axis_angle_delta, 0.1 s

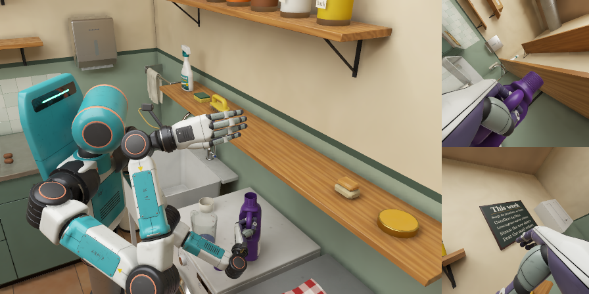R 436 -13 841, 52 85 -8, 79 -44 43, 93, tips 15 -10 122, 21 103 119, 4 105 123, -13 105 119, -28 101 98. L 457 418 222, 60 78 17, 80 -56 -22, 0, tips 15 -51 115, 23 -50 119, 7 -35 107, -13 -28 92, -19 -35 96. Camera 665 -872 1202, -24 86 -44, 96 27 0

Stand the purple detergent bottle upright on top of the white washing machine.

right position: -0.1 -0.2 0.0; rotation: 0.63 -0.72 0.29 0.1
left position: 0.2 0.3 -2.5; rotation: 0.55 0.77 -0.31 1.3; thumb: 0.0 -1.2 -0.6; index: -0.2 0.9 -0.5; middle: 0.5 1.0 -1.5; ring: -0.2 0.4 -0.7; little: 0.6 0.4 -0.6
